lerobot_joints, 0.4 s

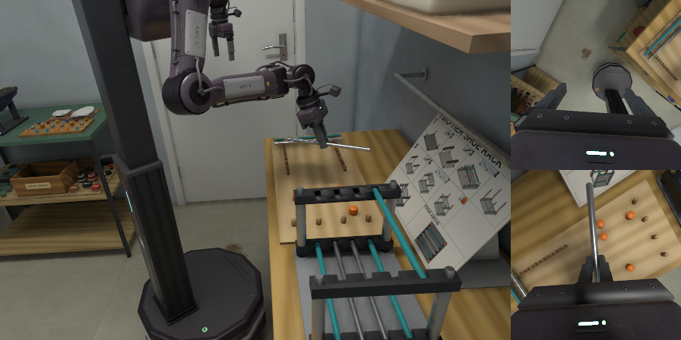R joints -25 17 -5 112 29 -77 45, 356 -343 157, 17 -30 -94, -87 -49 -1, 11. L joints 105 61 -118 125 -74 -2 152, 371 244 333, 0 0 -100, 0 -100 0, 110. Torso joints 946. Base. Camera -328 -1053 634, 46 74 -49, 82 -56 -8
{"right_j1.pos": -24.7, "right_j2.pos": 16.7, "right_j3.pos": -5.4, "right_j4.pos": 111.6, "right_j5.pos": 28.9, "right_j6.pos": -76.8, "right_j7.pos": 44.8, "right_grip.pos": 10, "left_j1.pos": 105.2, "left_j2.pos": 61.0, "left_j3.pos": -118.3, "left_j4.pos": 125.0, "left_j5.pos": -73.6, "left_j6.pos": -2.4, "left_j7.pos": 151.9, "left_grip.pos": 100, "t1.pos": 945.5, "forward.pos": 0.0, "left.pos": 0.0, "turn_left.pos": 0.0}

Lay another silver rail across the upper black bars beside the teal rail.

{"right_j1.pos": -29.5, "right_j2.pos": 14.8, "right_j3.pos": 7.4, "right_j4.pos": 117.4, "right_j5.pos": 33.7, "right_j6.pos": -83.6, "right_j7.pos": 45.8, "right_grip.pos": 6, "left_j1.pos": 105.1, "left_j2.pos": 61.0, "left_j3.pos": -118.3, "left_j4.pos": 125.0, "left_j5.pos": -73.6, "left_j6.pos": -2.4, "left_j7.pos": 151.9, "left_grip.pos": 100, "t1.pos": 945.5, "forward.pos": 0.0, "left.pos": -0.1, "turn_left.pos": 0.0}
